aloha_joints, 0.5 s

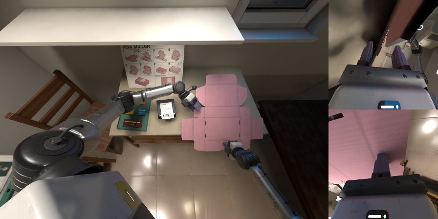R joints 55 41 -88 88 55 -35 -76, 562 -169 764, 40 39 -83, -60 -57 -56, 0. L joints 41 31 -48 75 106 -60 8, 579 114 867, 6 -88 -47, -10 -47 87, 48. Torso joints 358. Base. Head 43 63. Camera 206 43 1487, 33 31 -89, 68 -73 0
[0.712, 0.537, -0.843, 1.313, 1.858, -1.052, 0.139, 0.52, 0.954, 0.709, -1.540, 1.536, 0.954, -0.613, -1.328, 0.00, 0.358, 0.000, 0.000, 0.000, 0.753, 1.105]

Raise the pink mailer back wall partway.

[0.719, 0.494, -0.887, 1.291, 1.840, -1.002, 0.142, 0.52, 0.953, 0.708, -1.540, 1.535, 0.954, -0.612, -1.328, 0.00, 0.358, 0.000, 0.000, 0.000, 0.753, 1.105]
